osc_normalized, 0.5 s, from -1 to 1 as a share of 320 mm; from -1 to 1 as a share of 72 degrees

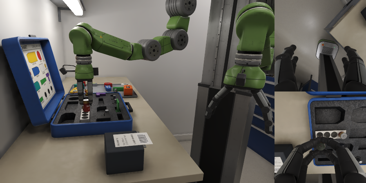R 563 -276 987, -1 0 -100, -50 -87 1, 0, tips 19 -4 146, 18 8 146, -18 7 146, -18 -4 146. L 370 230 1025, 0 0 -100, 19 -98 0, 126, tips 18 74 147, 18 -74 147, -18 -74 147, -18 74 147. Base. Camera 907 395 1225, -66 -71 -26, -74 68 3

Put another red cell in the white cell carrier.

[0.008, 0.007, -0.032, 0.002, -0.002, 0.007, 1.00, 0.000, 0.000, 0.000, 0.000, 0.000, 0.000, 0.000, 0.000, 0.000, 0.000, 0.000, 0.000, -0.001, -0.001, 0.001, 0.000, 0.000, 0.000, -1.00, 0.000, 0.000, 0.000, 0.000, 0.000, 0.000, 0.000, 0.000, 0.000, 0.000, 0.000, 0.000, 0.000, 0.000, 0.000]
